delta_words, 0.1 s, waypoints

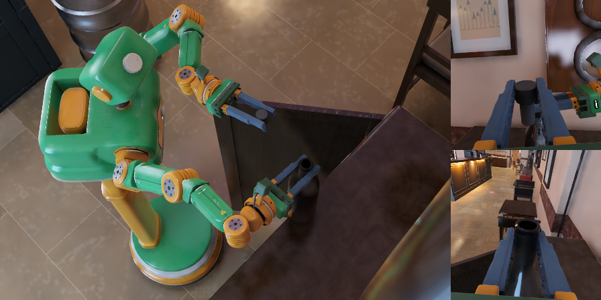R 90 1247 523, 69 17 70, 71 -2 -70, 27. L -3 1171 606, 78 -23 -58, -60 -4 -80, 27. Camera 2712, -7 91 41, 100 8 0

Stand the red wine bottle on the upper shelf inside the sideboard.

R left 2 down 1 away 2 tipaway 0 close 27 L left 1 away 1 tipaway 0 close 27
